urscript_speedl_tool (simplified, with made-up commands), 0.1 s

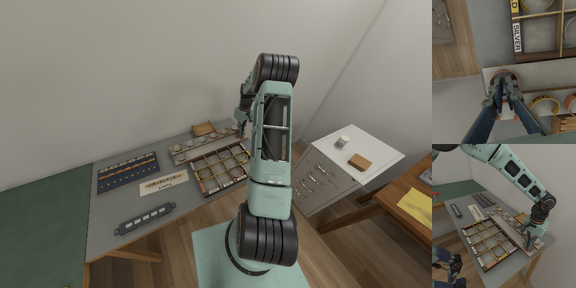R 155 632 650, 0 100 0, -82 0 -57, 8. Camera 683, 0 75 66, 100 0 0

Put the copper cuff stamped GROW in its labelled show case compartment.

speedl(in_tool([-0.001, -0.001, 0.015, 0.00, 0.00, 0.00]), a=5)
rq_move(189)
